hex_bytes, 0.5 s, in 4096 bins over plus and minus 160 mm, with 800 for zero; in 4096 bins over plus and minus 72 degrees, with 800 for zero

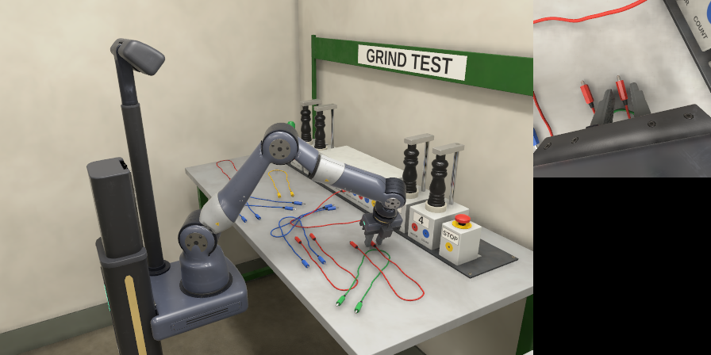R 296 714 1229, -11 90 41, 97 1 24, 28. Base. Camera 1581, -2 37 93, 100 5 0

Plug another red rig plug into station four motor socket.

7F57F98217FB80180CFFF800800800
